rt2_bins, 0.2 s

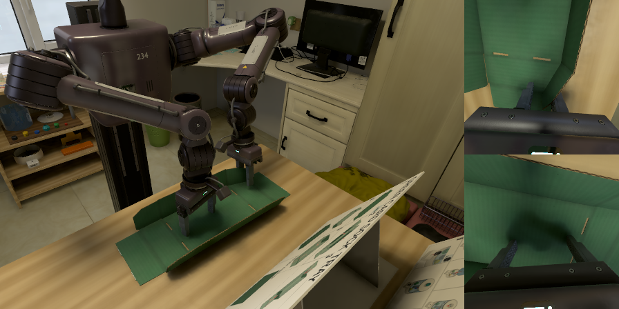R 498 -33 814, 0 0 -100, 24 -97 0, 94. L 459 172 822, 18 -1 -98, -98 3 -18, 30. Base. Camera 962 -339 1395, -62 55 -56, 65 76 3

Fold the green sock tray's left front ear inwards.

0 128 128 128 128 128 128 35 140 116 128 128 130 128 186 128 128 128
